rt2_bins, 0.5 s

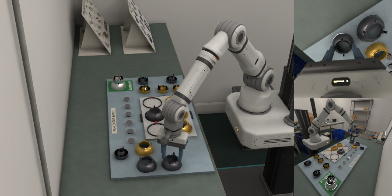R 518 349 52, 0 -1 -100, 90 -44 0, 57. Base. Camera 772 1612 1166, -10 -83 -54, -99 12 0

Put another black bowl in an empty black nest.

0 136 58 143 129 128 165 133 128 128 128
